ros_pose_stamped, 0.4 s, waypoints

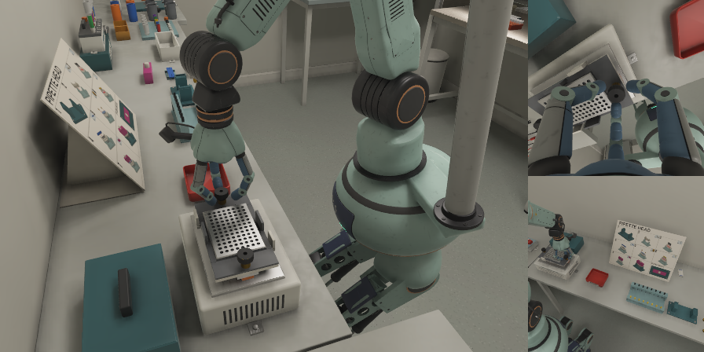R 337 137 132, 0 0 -100, -75 -66 0, 35, tips 0 -25 146, 22 13 146, -22 13 146. Base. Camera 351 721 587, -13 -80 -59, -99 16 0
pose: {position: {x: 0.3367, y: 0.1367, z: 0.1325}, orientation: {x: 0.910, y: -0.414, z: 0.001, w: 0.000}}
gripper: {position: 0.0352}
thumb: {thumb_x: 0.0000, thumb_y: -0.0255, thumb_z: 0.1462}
index: {index_x: 0.0220, index_y: 0.0130, index_z: 0.1465}
middle: {middle_x: -0.0222, middle_y: 0.0131, middle_z: 0.1461}
base: {forward: 0.0000, left: 0.0000, turn_left: 0.000}

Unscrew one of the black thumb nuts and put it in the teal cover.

pose: {position: {x: 0.3366, y: 0.1368, z: 0.1324}, orientation: {x: 0.904, y: -0.428, z: 0.001, w: 0.000}}
gripper: {position: 0.0244}
thumb: {thumb_x: 0.0000, thumb_y: -0.0165, thumb_z: 0.1462}
index: {index_x: 0.0180, index_y: 0.0099, index_z: 0.1465}
middle: {middle_x: -0.0143, middle_y: 0.0081, middle_z: 0.1461}
